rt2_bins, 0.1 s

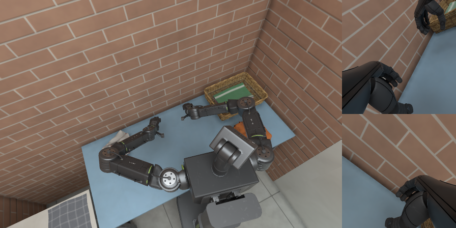R 577 6 147, 13 2 -99, 99 10 13, 44, tips 13 11 104, 18 67 105, 3 68 106, -10 68 102, -23 70 92. L 524 216 147, 24 -10 -97, -90 36 -26, 44, tips 13 -11 105, 18 -67 105, 3 -68 105, -10 -68 102, -23 -70 91. Base. Camera -139 187 1328, 52 -5 -85, -22 -97 -7

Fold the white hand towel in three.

0 128 128 128 128 128 128 115 128 128 128 128 128 128 128 128 128 128 128 128 128 128 128 128 128 128 128 128 128 114 128 128 128 128 128 128 128 128 128 128 128 128 128 128 128 120 150 133
